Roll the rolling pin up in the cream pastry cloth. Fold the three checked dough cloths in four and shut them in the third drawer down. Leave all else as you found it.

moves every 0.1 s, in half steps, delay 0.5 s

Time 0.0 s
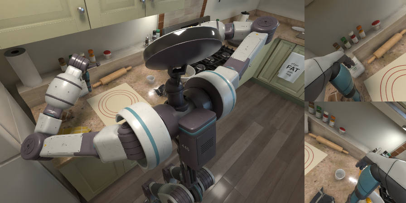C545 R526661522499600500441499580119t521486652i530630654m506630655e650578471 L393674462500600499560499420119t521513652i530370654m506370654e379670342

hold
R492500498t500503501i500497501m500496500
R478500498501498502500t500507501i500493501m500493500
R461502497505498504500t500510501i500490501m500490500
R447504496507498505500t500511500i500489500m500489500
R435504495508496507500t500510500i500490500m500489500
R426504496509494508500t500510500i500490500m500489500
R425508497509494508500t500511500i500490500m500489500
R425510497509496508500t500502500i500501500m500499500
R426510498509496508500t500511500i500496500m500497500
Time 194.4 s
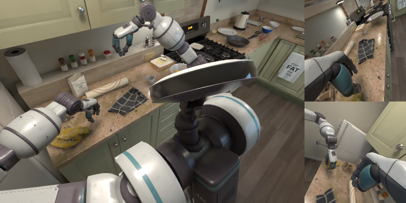C545 R460613460484599495406483470000t520549653i530566655m506566655e579637469 L420685400500600500486500401038t521471653i530413655m506413654e376623268

R533584514503488494500
R533584514501488493500
R530584513501488493500
R528586514503488494500
R526586513503488494500e533524488
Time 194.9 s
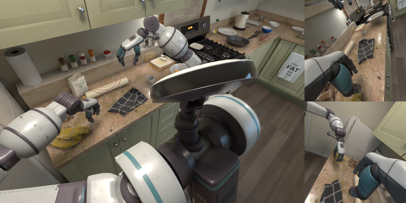C545 R469633464489599496409488461051t521522653i530594655m506593655e590647467 L420685400500600500486500401038t521471653i530413655m506413654e376623268

R525586511503488494500
R525586511503490494500
R524588510502490495500
R521586509502490495500
R519588510502490496500
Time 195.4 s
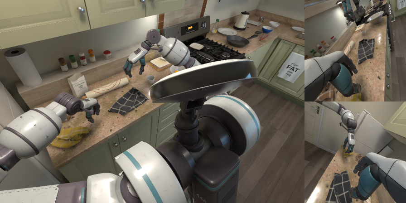C545 R477653467494600497412493452053t521521653i530595655m506595655e597655465 L420685400500600500486500401038t521471653i530413655m506413654e376623267

R519588510502490496500
R519590510502492496500
R516590507501492497500e518522487
R513590507502492499500
R509582504502494499500
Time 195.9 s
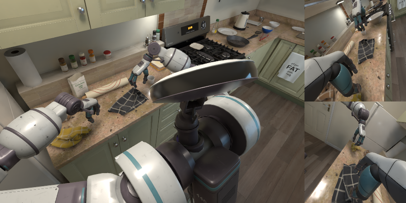C545 R484678470499600499418499443053t521521653i530595655m506595655e605663460 L420685400500600500486500401038t521471653i530413655m506413654e376623268

R504574500502496499500
R502558499
R500542500
R500522500
hold
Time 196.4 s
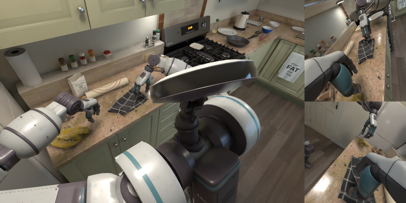C545 R488701473501600501422501437053t521521653i530595655m506595655e609670457 L420685400500600500486500401038t521471653i530413655m506413654e376623268

hold
R500500500
R500504500
R500506500
R500508500
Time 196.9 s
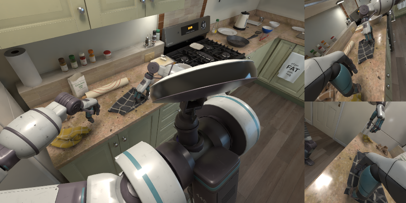C545 R488713473501600501423502436053t521521653i530595655m506595655e609674455 L420685400500600500486500401038t521471653i530413655m506413654e376623268

R500508500
R500510500
R501512502
R501510502
Ri500501500
hold
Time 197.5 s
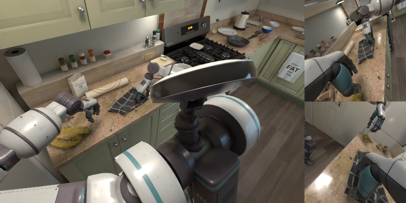C545 R488714473501600501423502436053t521521653i530594655m506595655e609674455 L420685400500600500486500401038t521471653i530413655m506413654e376623268

hold
hold
hold
R501508502500500500500
hold
Ri500502500
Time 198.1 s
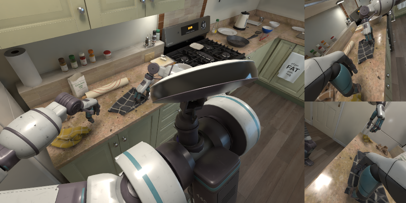C545 R488714472500600501423501436053t521521653i530594654m506595654e609675455 L421685400500600500486500401038t521471653i530413655m506413654e376623268

R500510500i500502500
Ri500502501
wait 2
Rt500503500i500498500m500497500
R501508502t500505500i500495500m500495500
hold
R501510502t500504500i500495500m500495500
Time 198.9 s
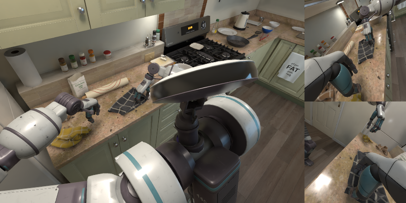C545 R488714472500600500423500436053t521521653i530594655m506595654e609675455 L421685400500600500486500401038t521471653i530413655m506413654e376623268

Rt500504500i500495500m500495500
Ri500495500m500495500
Rt500504500i500495500m500495500
Rt500504500i500495500m500495500
R501508502t500504500i500495500m500495500
